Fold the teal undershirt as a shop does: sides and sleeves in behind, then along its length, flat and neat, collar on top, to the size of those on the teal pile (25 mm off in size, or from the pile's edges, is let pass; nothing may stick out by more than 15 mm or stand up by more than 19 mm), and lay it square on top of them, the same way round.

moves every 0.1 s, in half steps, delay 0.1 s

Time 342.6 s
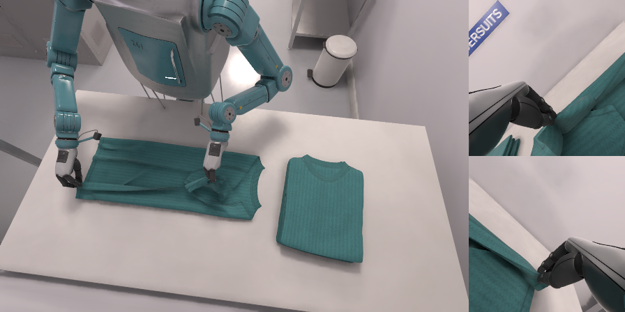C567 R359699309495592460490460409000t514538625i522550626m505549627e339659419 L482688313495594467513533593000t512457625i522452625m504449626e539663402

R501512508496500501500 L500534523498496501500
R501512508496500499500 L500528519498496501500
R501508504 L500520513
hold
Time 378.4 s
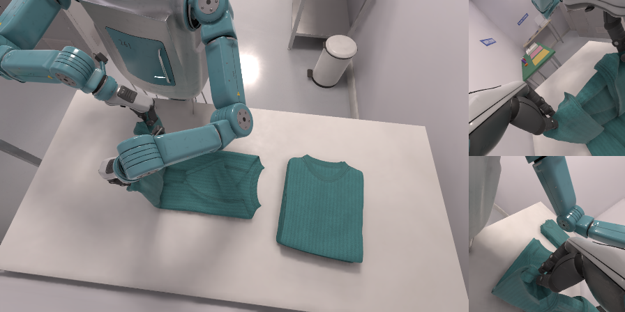C567 R436645343500600500598500480000t514533625i521547625m502547625e346612370 L431645296500600500600500494000t516466625i522450626m502452626e499633332

R465500503 L465500503498502501500 B496515501
R465500503 L463500503 B497516501
R465500503503502501500 L463500503 B497516502
R465500503 L465498503 B496516502
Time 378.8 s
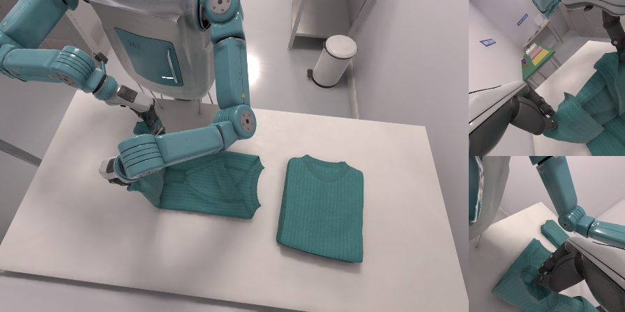C567 R436645343500600500598500480000t514533625i521547625m502547625e347612371 L431645296500600500600500494000t516466625i522450626m502452626e501633331

R463500503 L463500503 B496516501
R464500505e468494517 L461500504 B496517501
R463500503e468496519 L461500502 B496517502
R463500501e469500520 L463498503500502500500 B496517502
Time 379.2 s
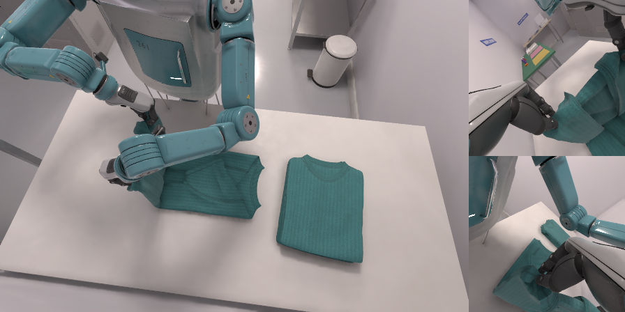C567 R437645343500600500598500480000t514533625i521547625m502547625e349612374 L431645296500600500600500494000t516466625i522450626m502452626e503631330

R463500503500502500500 L464500505 B497517502
R463500503 L461500504 B497517501
R463500503 L461500502 B496516501
R463500503 L461498504 B496516502
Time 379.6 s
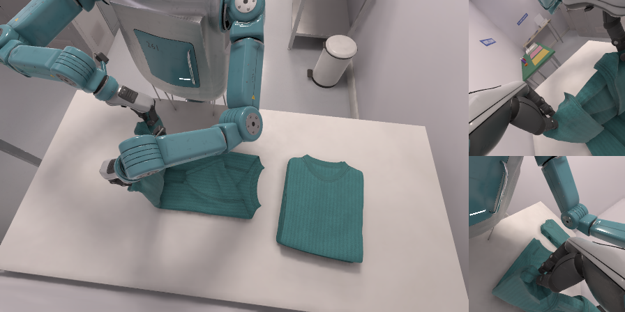C567 R437645343500600500598500480000t514533625i521547625m502547625e350613377 L431646295500600500600500494000t516466625i522450626m502452625e505630329

R464500505 L462498506 B496517502
R463500503 L463500503 B496517501
R465500502 L465502502 B496516501
R465500502 L464500505 B497516502
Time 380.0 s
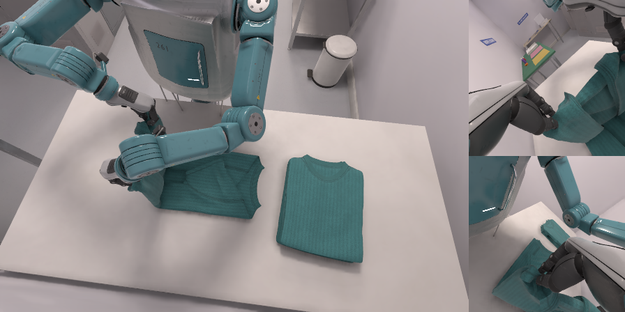C567 R437645343500600500598500480000t514533625i521547625m502547625e353613381 L432646296500600500600500494000t516466625i522450626m502452625e507628328

R464500505500502500500 L464498505 B497516502
R467500502 L465500502500502500500 B496515501
R468500503 L467500502 B496515501
R466498504 L466498504 B497515501
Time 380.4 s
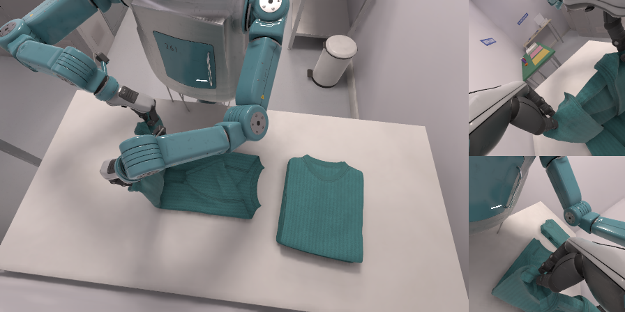C567 R437645343500600500598500480000t514533625i521547625m502547625e355613384 L432646296500600500600500494000t516466625i522450626m502452625e508626328

R468500503 L468498503 B497515502
R469502501 L469500501 B497514502
R471500502 L470500503 B497513501
R471498502 L470500505 B497513501
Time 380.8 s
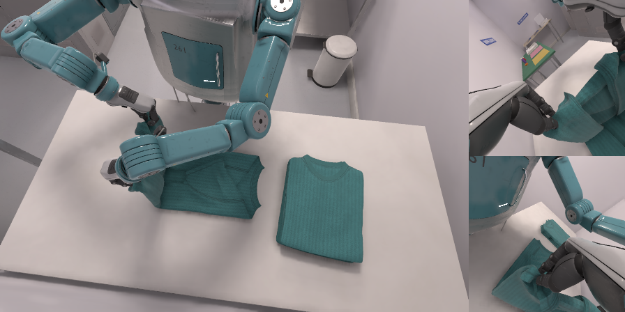C567 R437645343500600500598500481000t514533625i521547625m502547625e358614388 L432645296500600500600500494000t516466625i522450626m502452625e509624329

R471500502500502500500 L471500502 B497513501
R473500502 L473500502 B497512501
R476500503 L473500502 B497511501
R474500503 L474500503498502501500 B498511501
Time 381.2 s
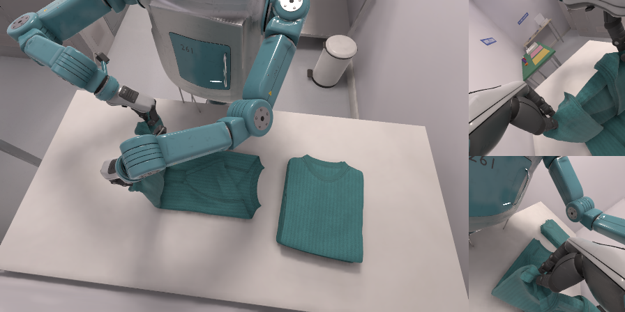C567 R437645343500600500598500480000t514533625i521547625m502547625e361614391 L432646296500600500600500495000t516466625i522450626m502452625e510621329

R476500503 L478498502 B498510501
R479500500 L479498500 B498510501
R482500501 L480500502 B498509501
R482500501e489492513 L480500504 B498508501
